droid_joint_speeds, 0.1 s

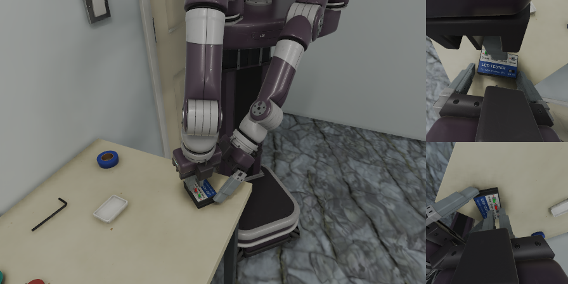R joints 27 55 37 55 -12 46 -25, 419 -407 57, -26 -3 -96, 13 -99 0, 14. L joints -50 88 27 17 71 23 -93, 409 -364 24, 9 -70 -71, -99 -13 0, 94. Torso joints 827. Camera 902 -538 559, -74 28 -61, 36 93 -1

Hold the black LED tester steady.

[0.00, 0.00, 0.00, 0.00, 0.00, 0.00, 0.00, 0.85, 0.00, -0.14, 0.21, -0.04, 0.07, -0.01, -0.08, 0.00, 0.000]
